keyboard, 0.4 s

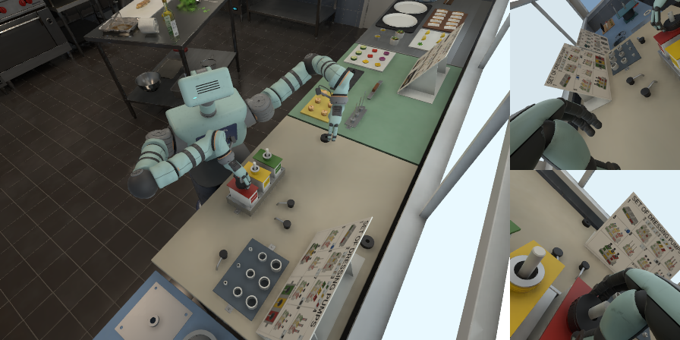R -110 875 667, 0 100 1, 72 0 -70, 42, tips 12 12 104, 20 66 106, 6 67 105. L 246 769 807, 0 100 0, 15 0 99, 46, tips 13 -10 104, 20 -68 106, 5 -68 105. Base. Camera 1019, -5 77 64, 100 7 0

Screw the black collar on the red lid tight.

R> d1 s1 e25 x15 L> x1
